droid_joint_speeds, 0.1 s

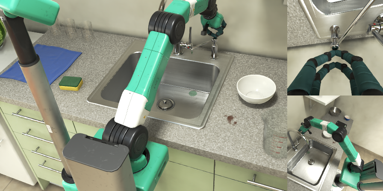R joints 8 47 59 0 44 -90, 788 -97 1045, 50 -7 -87, 13 99 0, 0, tips 18 -4 146, 18 5 146, -18 4 145, -18 -5 145. Torso joints 779. Camera -567 -456 1917, 65 38 -66, 41 -90 -11

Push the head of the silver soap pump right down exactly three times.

[0.00, 0.10, 0.07, 0.00, -0.16, 0.00, 1.00, 0.000, 0.000, 0.000, 0.000, 0.000, 0.000, 0.000, 0.000, 0.000, 0.000, 0.000, 0.000, -0.001]
